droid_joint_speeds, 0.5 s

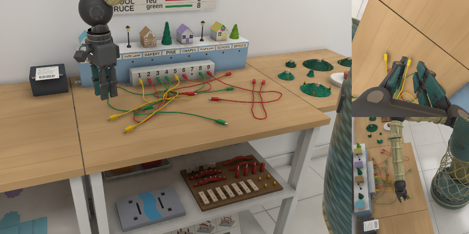R joints 121 22 31 95 -56 -48 -23, 791 -173 905, -1 -1 -100, 92 -40 0, 26. Torso joints 679. Camera 226 452 1299, 40 -76 -51, -88 -48 2

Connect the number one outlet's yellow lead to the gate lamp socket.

[-0.11, 0.05, -0.07, 0.02, -0.11, 0.15, -0.04, 0.77, 0.001]
